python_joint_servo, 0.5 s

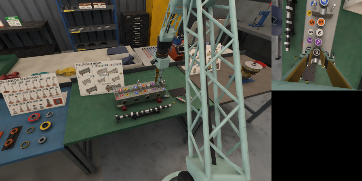R joints 16 43 100 0 37 73, 791 -218 966, 0 0 -100, 100 1 0, 30. Torso joints 186. Base. Head -16 43. Camera 60 187 1621, 70 -20 -68, -27 -96 0
arm.servo_j([0.280, 0.755, 1.753, 0.004, 0.638, 1.280])
arm.gripper.move(0.030)
torso.move(0.186)
base.move(0.000, 0.000, 0.000)
head.move(-0.279, 0.753)

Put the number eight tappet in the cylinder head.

arm.servo_j([0.280, 0.760, 1.756, 0.004, 0.627, 1.280])
arm.gripper.move(0.020)
